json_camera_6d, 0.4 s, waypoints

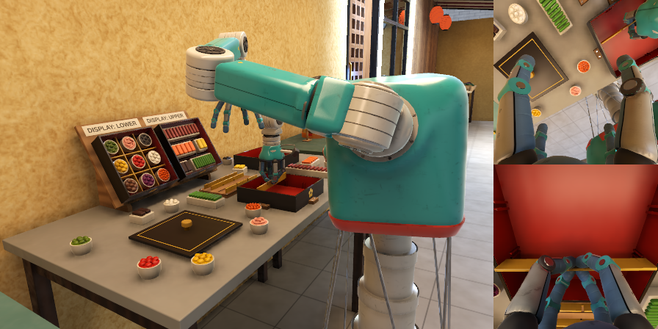R 87 55 1239, 4 97 25, -98 9 -20, 3, tips 0 -8 121, 8 0 121, 0 9 121, -9 0 121. L -28 -111 1019, 4 97 24, 37 -24 90, 126, tips 0 73 123, 73 0 123, 0 -73 123, -73 0 123. Base. Camera 1188, -4 -97 -24
{"right": {"position": [0.087, 0.055, 1.239], "rotation": [0.216, 0.233, -0.948, -0.976, 0.090, -0.200], "gripper": 0.003, "thumb": [0.000, -0.008, 0.121], "index": [0.008, 0.000, 0.121], "middle": [0.000, 0.009, 0.121], "ring": [-0.009, 0.000, 0.121]}, "left": {"position": [-0.028, -0.111, 1.019], "rotation": [-0.929, -0.050, 0.367, 0.368, -0.238, 0.899], "gripper": 0.126, "thumb": [0.000, 0.073, 0.123], "index": [0.073, 0.000, 0.123], "middle": [0.000, -0.073, 0.123], "ring": [-0.073, 0.000, 0.123]}, "base": [0.000, 0.000, 0.000]}

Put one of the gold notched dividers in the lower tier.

{"right": {"position": [0.088, 0.072, 1.243], "rotation": [0.213, 0.234, -0.949, -0.976, 0.089, -0.197], "gripper": 0.001, "thumb": [0.000, 0.005, 0.113], "index": [-0.009, 0.000, 0.109], "middle": [0.000, -0.009, 0.109], "ring": [0.009, 0.000, 0.109]}, "left": {"position": [-0.028, -0.111, 1.019], "rotation": [-0.929, -0.050, 0.366, 0.368, -0.238, 0.899], "gripper": 0.126, "thumb": [0.000, 0.073, 0.123], "index": [0.073, 0.000, 0.123], "middle": [0.000, -0.073, 0.123], "ring": [-0.073, 0.000, 0.123]}, "base": [0.000, 0.000, 0.000]}
